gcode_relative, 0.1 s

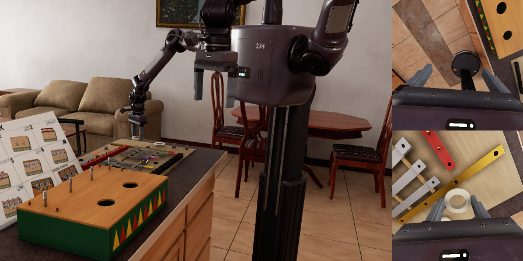R 173 -716 63, 0 -1 -100, 3 -100 1, 57. L 477 185 411, 0 0 -100, 0 -100 0, 110. Base. Camera 1084 858 548, -62 -75 -24, -78 63 5

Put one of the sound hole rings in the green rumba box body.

T1 G91 G1 X12.0 Y19.0 Z6.1 A0.1 B-0.1 C0.9 S46.9
